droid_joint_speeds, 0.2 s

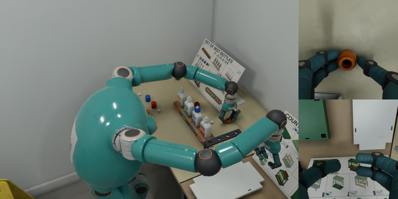R joints 109 71 -73 69 99 -100 -79, 585 -359 1033, 1 -1 -100, -21 98 -1, 22, tips 0 -20 129, 12 19 131, -12 19 130. L joints 96 37 -79 54 -91 79 -126, 629 143 798, 0 0 -100, -96 -27 0, 30, tips 0 24 145, 12 -24 147, -12 -24 146. Torso joints 432. Base. Camera 52 -1117 2078, 8 77 -63, 98 -17 -8

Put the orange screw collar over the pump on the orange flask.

[0.00, 0.00, 0.00, 0.00, 0.00, 0.00, 0.00, 0.82, 0.000, 0.000, 0.000, 0.000, 0.000, 0.000, 0.000, 0.000, 0.000, 0.00, 0.00, 0.00, 0.01, 0.00, 0.00, 0.00, 0.83, 0.000, -0.015, 0.000, 0.000, 0.014, 0.000, 0.000, 0.014, 0.000, 0.000, 0.000, 0.000, 0.00]
